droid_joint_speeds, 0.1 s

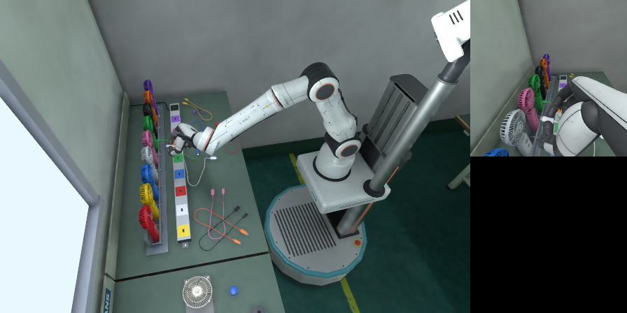R joints 2 23 100 125 -54 -6, 761 -188 228, 65 -13 -74, -18 -98 1, 0, tips 25 53 154, 26 80 157, 9 64 89, -14 61 79, -32 59 72. Torso joints 479. Base. Camera 675 661 1137, -15 -62 -77, -97 24 -1

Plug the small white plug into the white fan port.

[-0.01, 0.55, -0.30, -0.10, -0.03, 0.11, 1.00, 0.000, 0.000, 0.000, 0.000, 0.000, 0.000, 0.000, 0.000, 0.000, 0.000, 0.000, 0.000, 0.000, 0.000, 0.000, 0.000, 0.000, 0.000, 0.00]
